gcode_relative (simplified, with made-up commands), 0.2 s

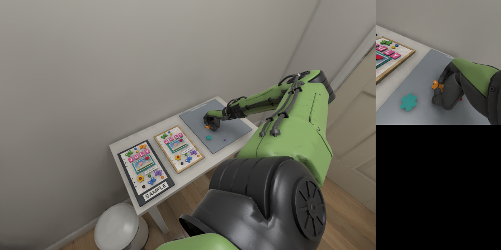R 361 -564 -3, 8 26 -96, 96 -30 0, 5, tips 18 32 106, 18 60 108, 7 43 71, -10 40 63. Base. Head -51 48. Camera 99 -62 640, 42 -52 -75, -78 -63 0

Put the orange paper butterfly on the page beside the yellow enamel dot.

G91 G1 X0.0 Y-0.1 Z6.2 A2.3 B0.2 C1.4 S0.0
M100 (thumb) -0.8 -2.2 1.2
M100 (index) -1.1 0.9 1.3
M100 (middle) 0.0 0.1 -2.7
M100 (ring) 0.0 0.0 -1.6
